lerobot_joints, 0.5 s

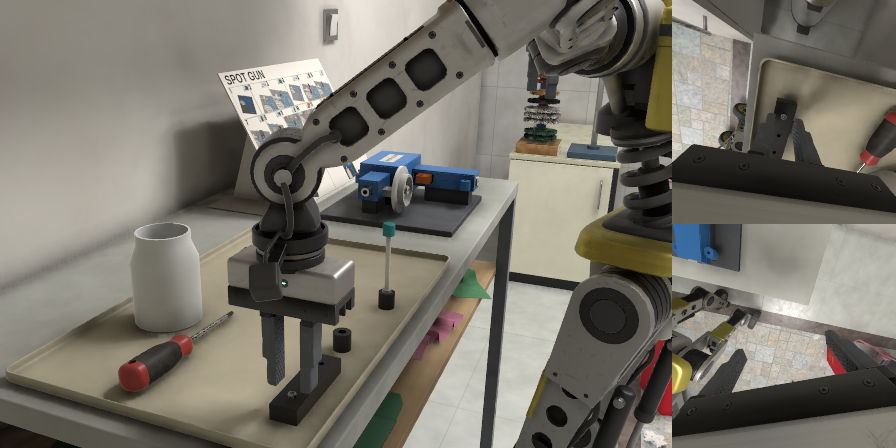R joints 108 78 -94 126 101 -98 4, 330 -310 221, 0 0 -100, 71 -71 0, 110. L joints 61 121 -103 90 109 -53 70, 95 650 45, 0 0 -100, 94 33 0, 25. Torso joints 467. Base. Camera -328 1050 391, 64 -70 -31, -74 -68 1
{"right_j1.pos": 107.5, "right_j2.pos": 78.2, "right_j3.pos": -94.1, "right_j4.pos": 126.1, "right_j5.pos": 100.6, "right_j6.pos": -98.4, "right_j7.pos": 3.8, "right_grip.pos": 100, "left_j1.pos": 60.7, "left_j2.pos": 121.0, "left_j3.pos": -103.4, "left_j4.pos": 89.7, "left_j5.pos": 108.5, "left_j6.pos": -52.6, "left_j7.pos": 69.8, "left_grip.pos": 23, "t1.pos": 467.3, "forward.pos": 0.0, "left.pos": 0.0, "turn_left.pos": 0.0}

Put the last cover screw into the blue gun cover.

{"right_j1.pos": 107.5, "right_j2.pos": 78.1, "right_j3.pos": -94.1, "right_j4.pos": 126.1, "right_j5.pos": 100.6, "right_j6.pos": -98.4, "right_j7.pos": 3.7, "right_grip.pos": 100, "left_j1.pos": 61.0, "left_j2.pos": 119.9, "left_j3.pos": -105.3, "left_j4.pos": 89.0, "left_j5.pos": 108.6, "left_j6.pos": -51.0, "left_j7.pos": 69.8, "left_grip.pos": 23, "t1.pos": 467.3, "forward.pos": 0.0, "left.pos": -0.1, "turn_left.pos": 0.0}
